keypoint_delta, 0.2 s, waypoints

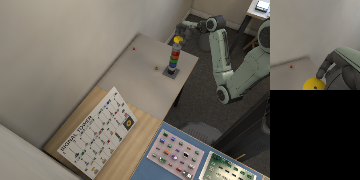R 241 860 874, -41 91 -8, -19 0 98, 28, tips 22 24 130, 23 87 131, 8 54 76, -13 52 67. Base. Camera 1178, -1 85 52, 100 1 0

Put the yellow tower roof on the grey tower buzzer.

R502507502496500514502500484t500510497i501490497m500500501r500500500 B500500500
